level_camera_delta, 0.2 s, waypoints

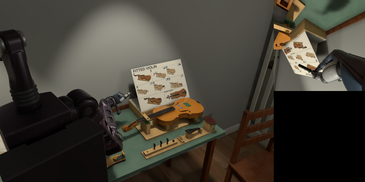R -57 653 1136, 79 -33 51, -19 67 72, 0, tips 13 32 105, 14 47 106, 5 37 56, -8 35 50, -18 34 45. Base. Camera 903, -1 49 87, 100 1 0

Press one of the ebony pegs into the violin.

R496539495477514504500t501509497i500491497m500500501r500500500l501499501 B500500500
